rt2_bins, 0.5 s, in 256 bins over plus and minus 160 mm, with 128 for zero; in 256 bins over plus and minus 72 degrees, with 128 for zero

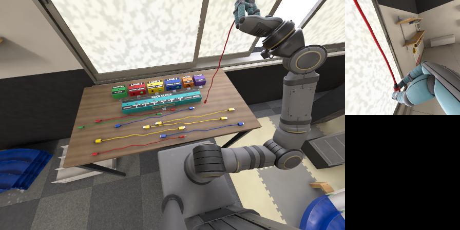R 378 -132 531, 89 -1 46, 1 100 0, 2, tips 13 30 105, 14 50 106, 6 38 53. Base. Camera 6 143 627, 52 -11 -85, -21 -98 0

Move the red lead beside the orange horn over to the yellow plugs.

0 136 144 50 128 128 128 253 128 128 128 128 128 128 128 128 128 128 128 128
